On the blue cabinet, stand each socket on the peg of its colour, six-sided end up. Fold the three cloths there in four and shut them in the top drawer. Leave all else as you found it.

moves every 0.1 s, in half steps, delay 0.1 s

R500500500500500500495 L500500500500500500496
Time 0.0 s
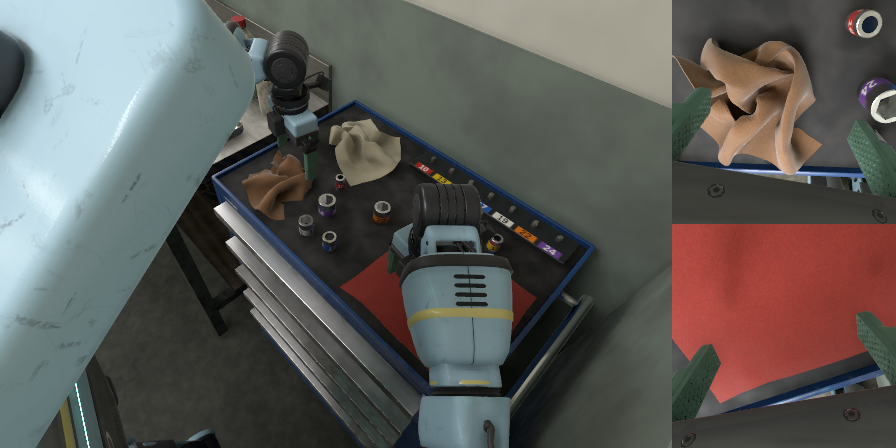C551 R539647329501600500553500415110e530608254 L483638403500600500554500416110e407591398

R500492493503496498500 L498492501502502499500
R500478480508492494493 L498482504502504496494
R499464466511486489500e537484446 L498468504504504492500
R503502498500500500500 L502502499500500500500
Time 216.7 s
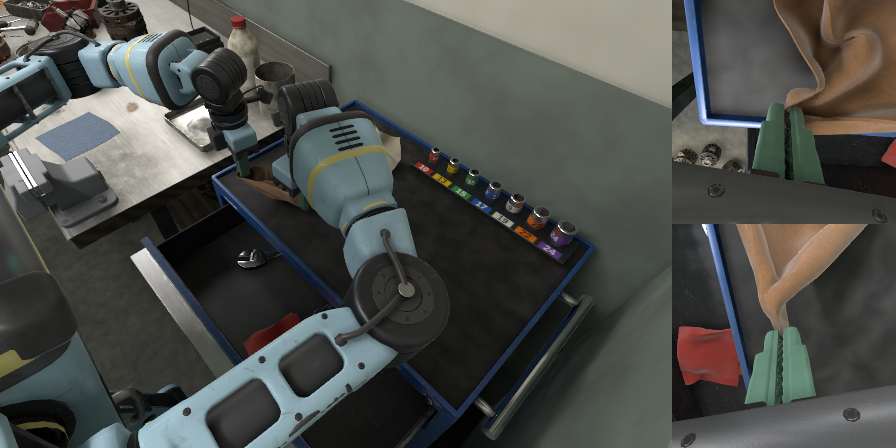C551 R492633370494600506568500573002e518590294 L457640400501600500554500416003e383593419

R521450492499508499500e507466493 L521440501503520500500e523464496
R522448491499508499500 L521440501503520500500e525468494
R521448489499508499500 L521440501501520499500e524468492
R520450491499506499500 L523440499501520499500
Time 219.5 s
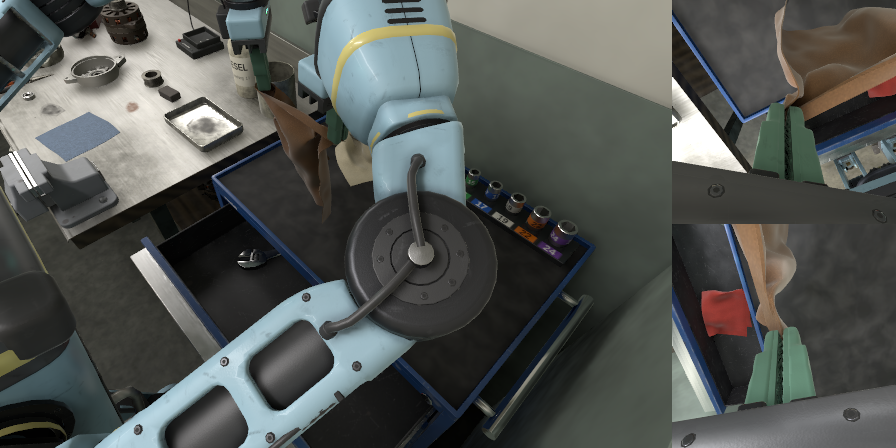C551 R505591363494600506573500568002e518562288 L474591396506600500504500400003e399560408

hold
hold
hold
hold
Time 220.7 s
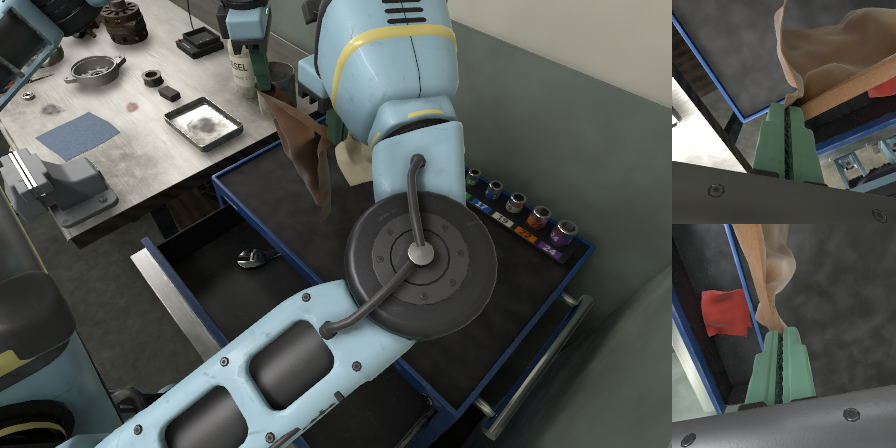C551 R505591363494600506573500568002e518562288 L474591396506600500504500400003e399560408

hold
hold
hold
hold
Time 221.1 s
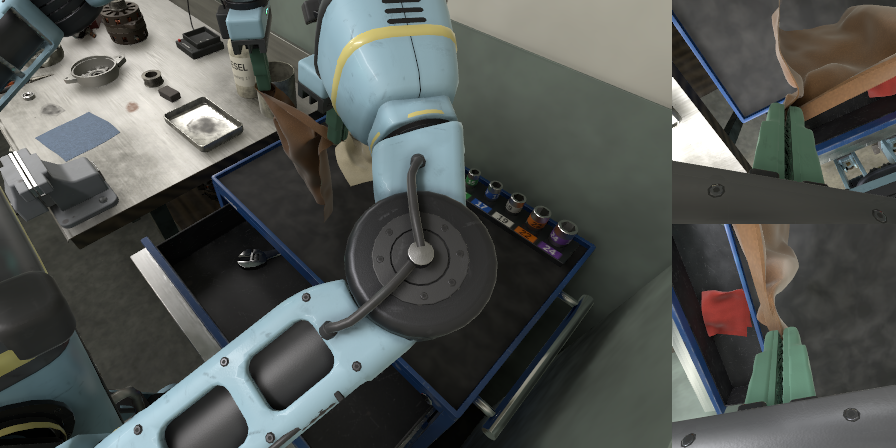C551 R505591363494600506573500568002e518562288 L474591396506600500504500400003e399560408

hold
hold
hold
hold
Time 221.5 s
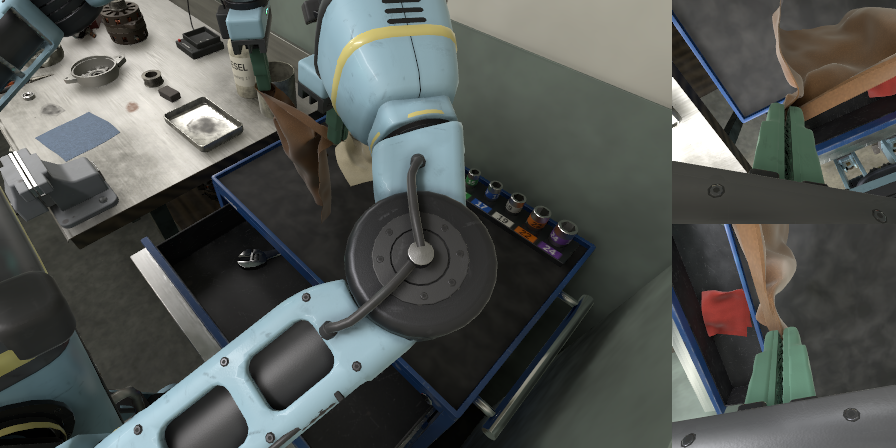C551 R505591363494600506573500568002e518562288 L474591396506600500504500400003e399560408

hold
hold
hold
hold
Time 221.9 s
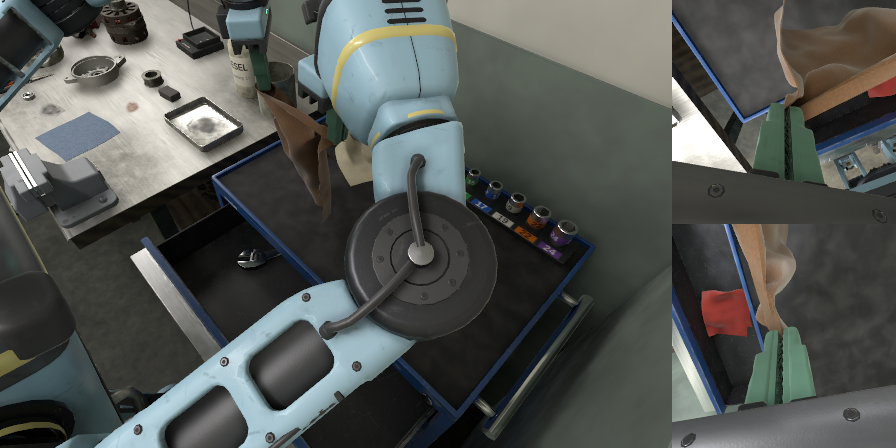C551 R505591363494600506573500568002e518562288 L474591396506600500504500400003e399560408

hold
hold
hold
hold
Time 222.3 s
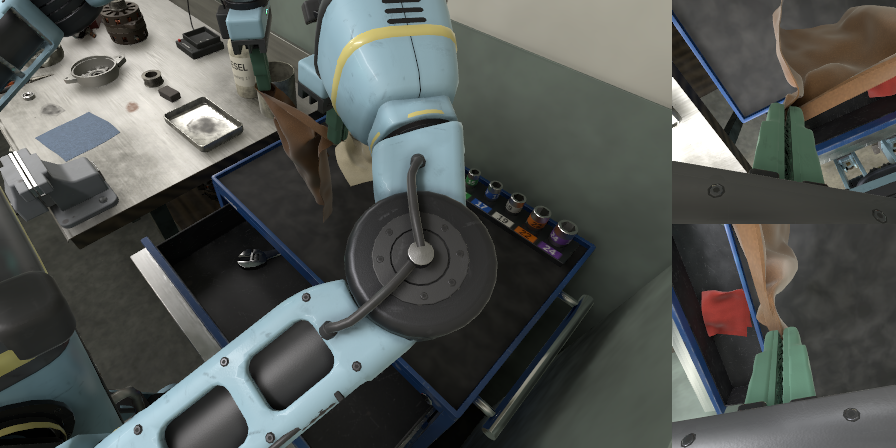C551 R505591363494600506573500568002e518562288 L474591396506600500504500400003e399560408

hold
L497502503500496503500
L497502503500492503500
L497502503501486501500
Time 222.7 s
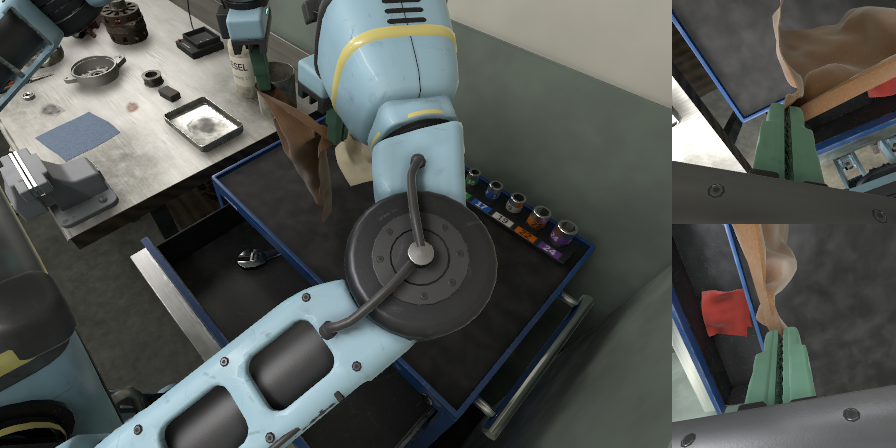C551 R505591363494600506573500568002e518562288 L474591396505600500506500400003e400560408

R503504497 L500502503501480501500
L500502503500476500500
L499504501499472501500
R503504500 L499504501500470503500
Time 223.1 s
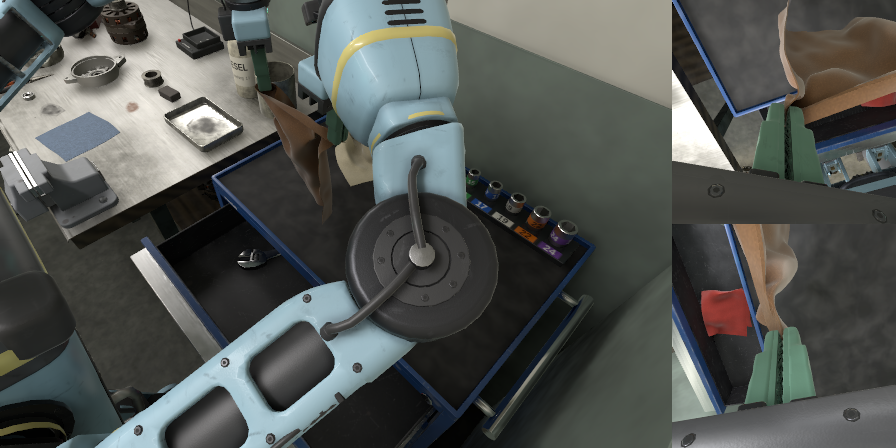C551 R505591363494600506573500568002e518562287 L475591396505600500519500402003e400559408

L499504501500468503500
R500504500 L499502501500468500500
R500504500 L500502500500468500500
R500504500 L500504500499468501500
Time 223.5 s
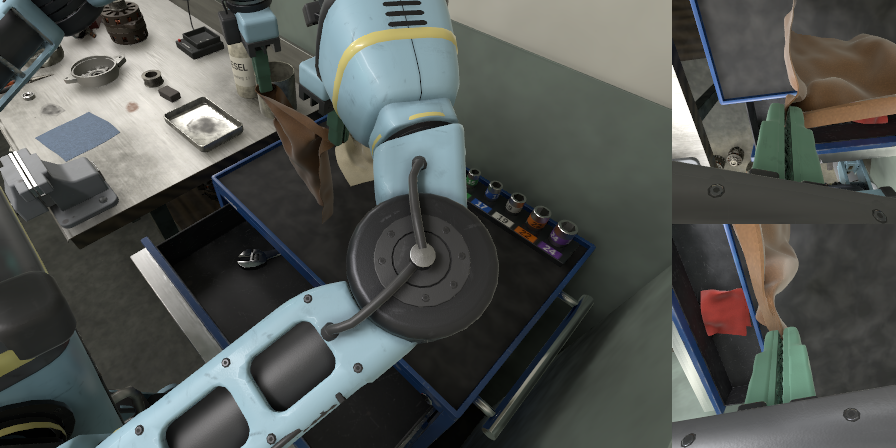C551 R506592363494600506573500568002e518562288 L474592396504600501544499410002e400559408

L500504500499468501500
R500502500 L501502501499468501500
R500502500 L501502499500468500500
R500504500 L501502499500468500500e500490497
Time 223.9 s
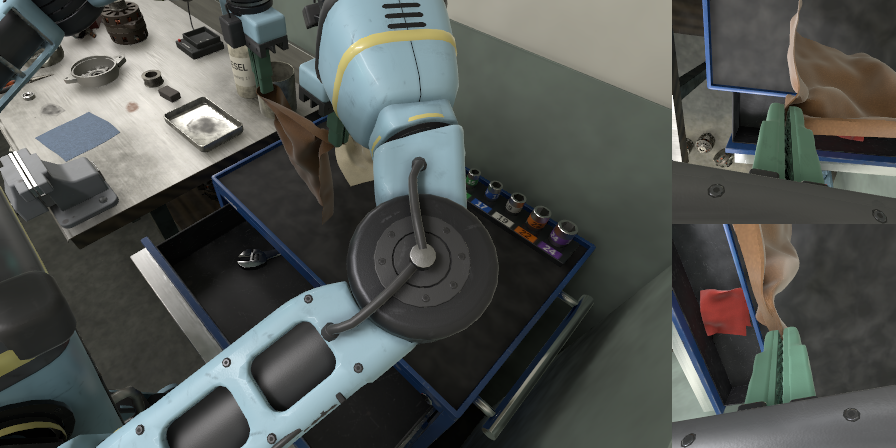C551 R506592363495600506573500568002e518562288 L474592396502600501565499424002e401559407

L500502500499470501500
R500502500 L500502500499470501500
L501500499500468500500
R500502500 L501502499500468500500
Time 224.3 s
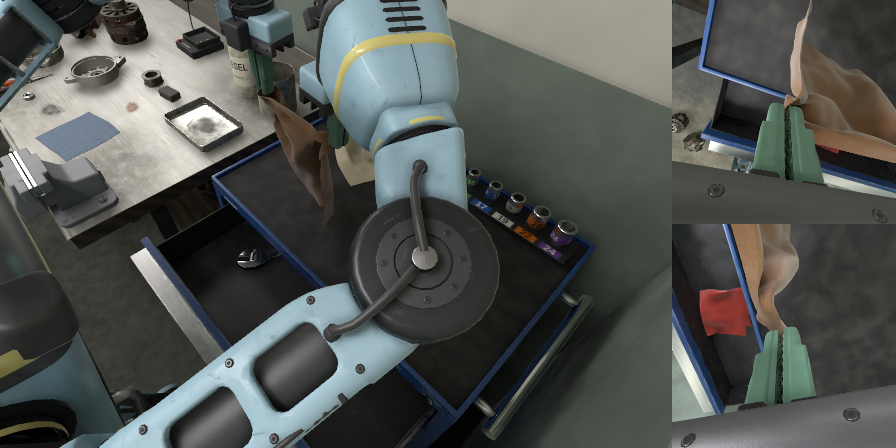C551 R506593363495600506573500568002e518563288 L475593396501600501581499441002e401557407

L500502500499470501500
R500502500 L500502500499470501500
R500502500 L500502500500470500500
R500502500 L500502500500474500500
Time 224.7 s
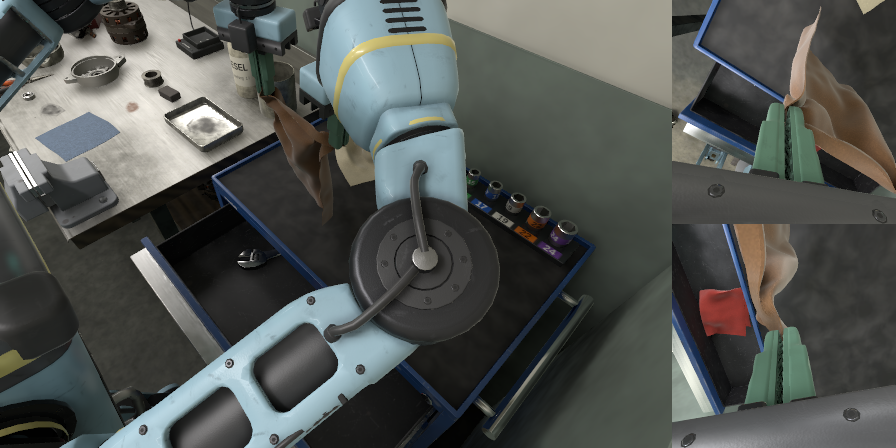C551 R506593363494600506573500568002e518563287 L475593396500600500592500462002e401557407

R500502500 L500502500499478501500
L501502499499484501500
R500502500 L501502499500490500500
L500500500
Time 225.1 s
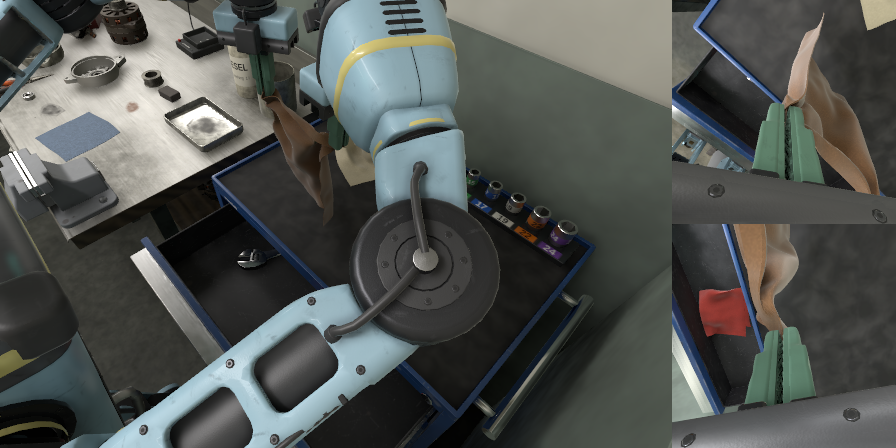C551 R506594363495600506573500568002e519563287 L475594396500600500597500476002e401557406

L500500500500498500500
L500500500
L500500500
hold
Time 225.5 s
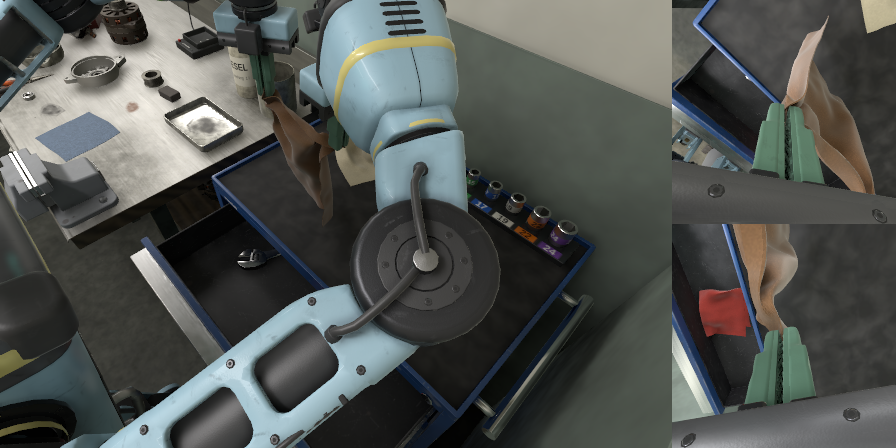C551 R506594363494600506573500568002e519563287 L475594396500600500597500478002e401557406

hold
L500500500499498499500
L500500500496494499500
R500500500499500499500 L499502499491490497500
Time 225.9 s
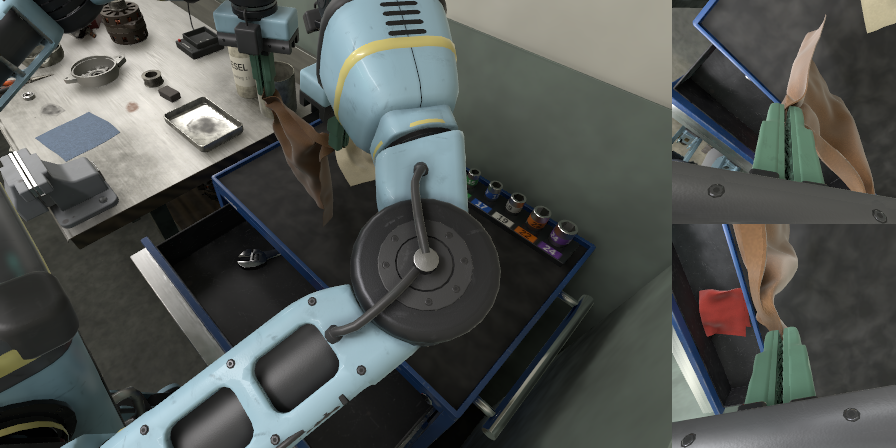C551 R506594363494600506573500568002e519563287 L475594396500600500598500478002e401557407

R500500500497500497500 L499502499487486496500e489500506
R500500500496502496500 L497502500484482496500
R500500500496502496500 L497500500484480496500
R500502500496500496500e494490503 L500504500483478495500
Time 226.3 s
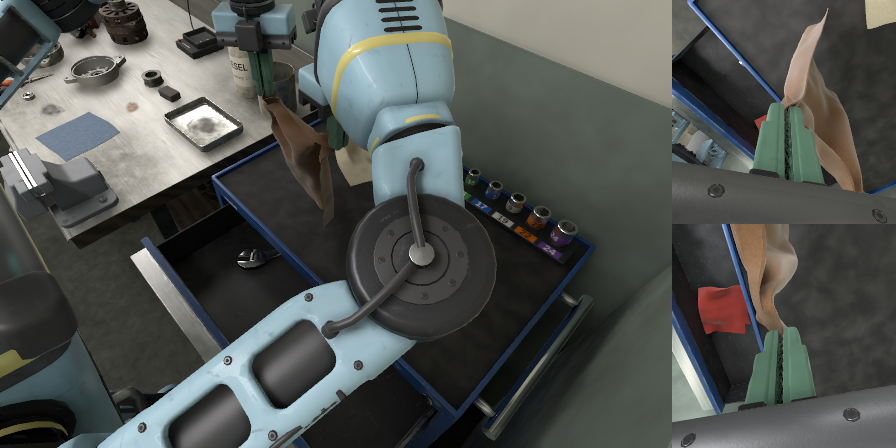C551 R506594363497600503574500568002e517562289 L474594396503599490599496490002e398559409

R501500499496500496500e493484502 L500502500483478495500
R501498499496500496500e492484503 L499502499481478496500
R500498500e493484502 L499500499480478495500
R500502500497500497500 L500502500481478494500
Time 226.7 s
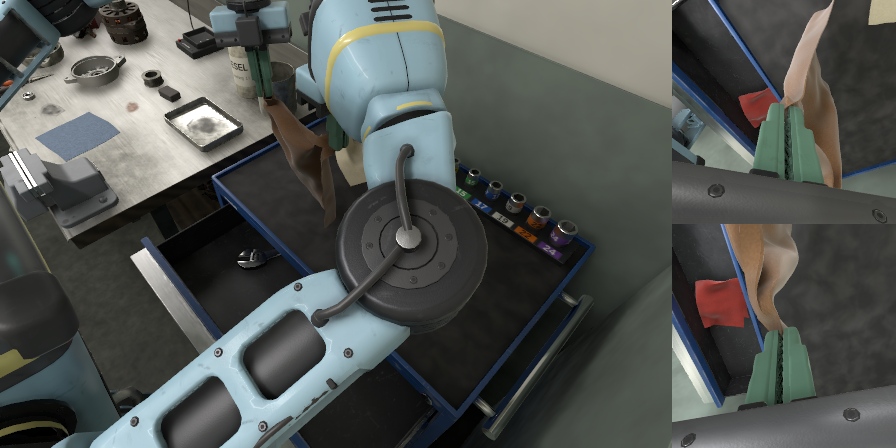C551 R506594362499600500574500568002e516560289 L474594396508597479600493506002e396561411

R500502500496500496500 L500500500483478495500
R500500500496500496500 L500500500483478495500
R501500499496500496500 L500502500481478496500
R500500500496500496500 L500500500480478495500
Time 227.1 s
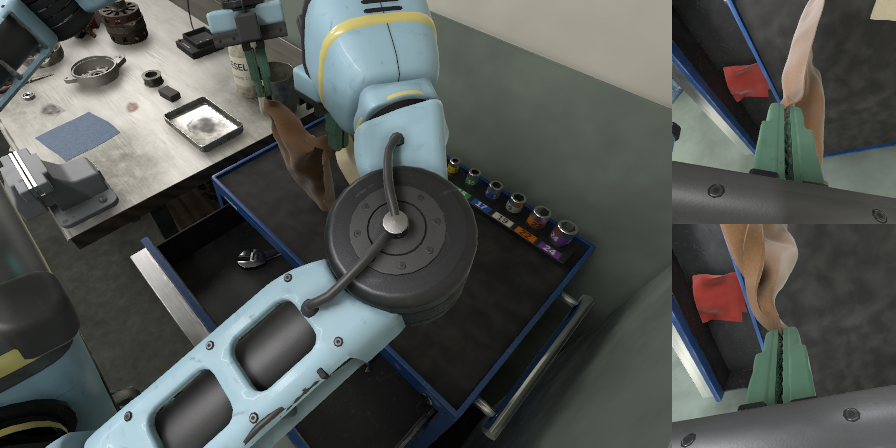C551 R506594362502600497573500568002e515558291 L474595396518593467596491526002e390565414

R500500500496500496500e490486505 L500500500481476494500
R500500500496500496500e489480500 L500502500483478495500
R500500500497500494500e490484502 L500500500481478496500
R501500499496500496500e492492503 L500500500481478496500
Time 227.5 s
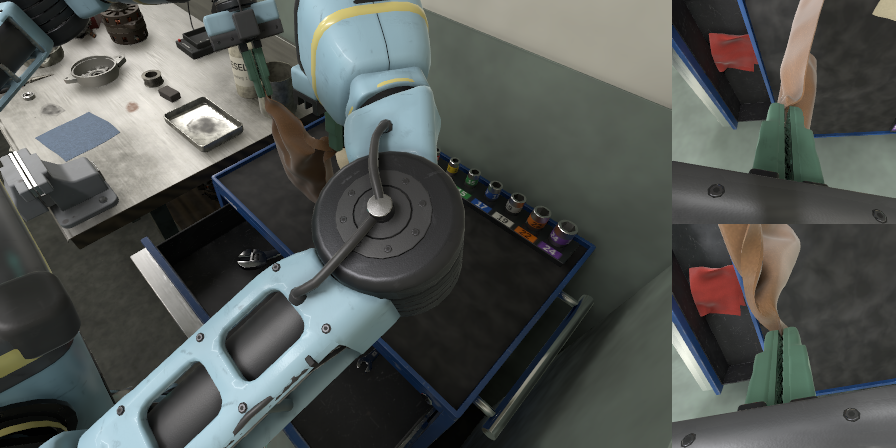C551 R506594362506600494573500568002e512555291 L474595396528586458590492543002e385569417

L500502503480478495500
R500502500497500497500 L500500503481478494500
R500502500496502496500 L500500503483478495500
R500498500496502496500 L500498500484482496500
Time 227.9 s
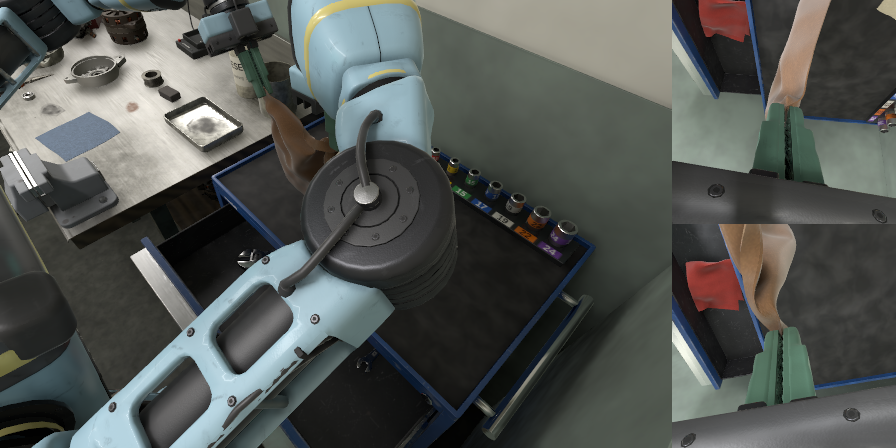C551 R506594362508599492573500568002e512555292 L474595396537580452582495557002e380572418

R500498500497500497500e492488503 L500500500489486498500
Re493484499 L501502501491488497500
R501500499499500499500 L501500501493492499500
L500498500
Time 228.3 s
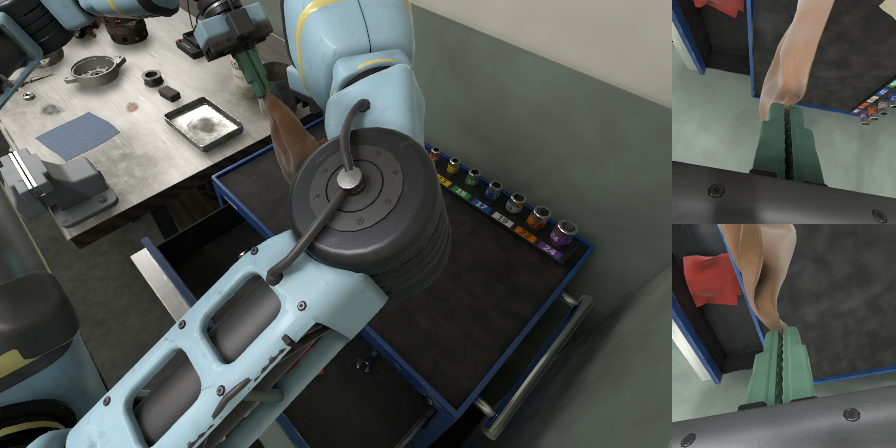C551 R506594362510599489574500568002e510552293 L474595396546574450574500567002e376575420

L500500500500498500500
hold
hold
hold
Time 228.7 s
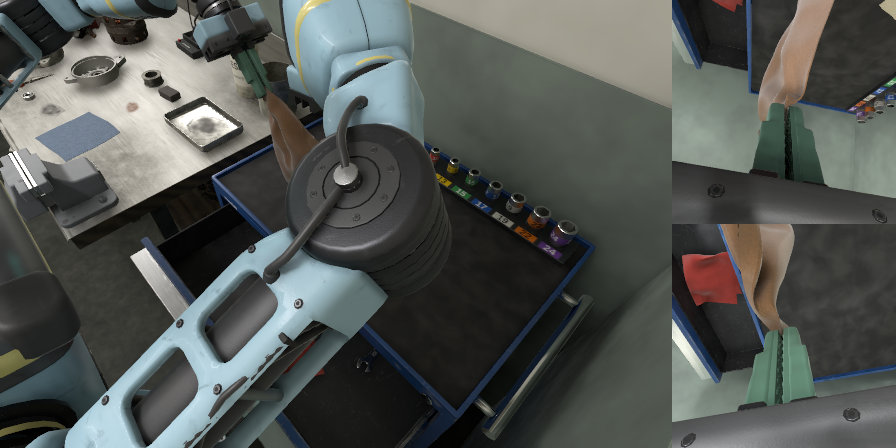C551 R506594362510599489574500568002e510552293 L474595396546573450574500568002e375574420

hold
hold
hold
hold
